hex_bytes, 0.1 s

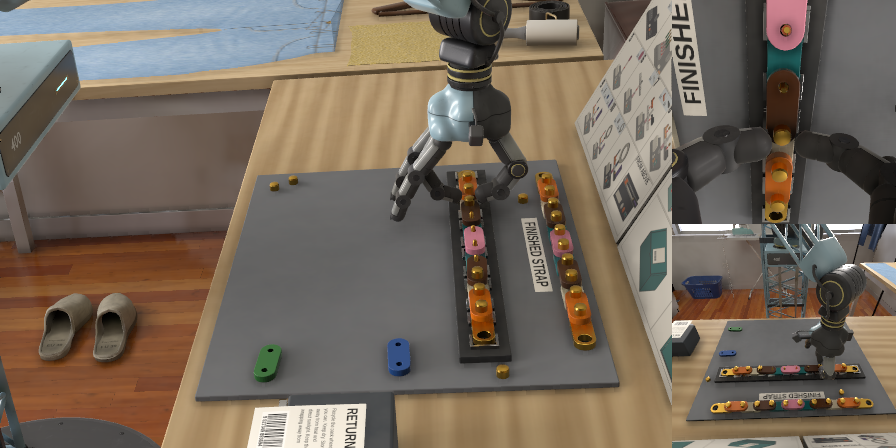R 128 709 1389, -4 100 0, -100 -4 6, 17, tips 0 -22 158, 30 100 174, 0 19 160, -30 101 173. Camera 1512, -4 47 88, 100 9 0

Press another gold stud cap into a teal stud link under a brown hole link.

7E3839799800800800D4E8008147FC80081F7D98007F28028008257E8
